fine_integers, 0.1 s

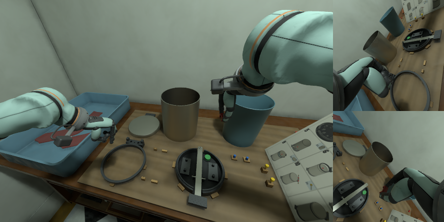R 491 -40 1123, 0 0 -100, 98 21 0, 9, tips 13 24 105, 13 53 105, 5 38 53. L 421 299 1015, 0 0 -100, -87 50 0, 0, tips 18 -37 67, 14 -41 105, 5 -36 62. Base. Camera 182 25 1333, 79 24 -56, 26 -96 -5
49081,-4017,112265,19760,24403,-38,871,1325,2450,10451,1310,5325,10505,526,3837,5260,42081,29891,101524,-15702,27195,-1,0,1767,-3690,6742,1439,-4053,10460,498,-3642,6248,0,0,0

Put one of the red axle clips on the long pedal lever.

48586,-2737,107254,20663,23692,-19,0,1463,3737,10106,1492,4080,10114,526,3840,5252,42095,29953,101494,-15706,27201,-15,0,1841,-3697,6755,1424,-4044,10454,492,-3629,6269,0,-4,0
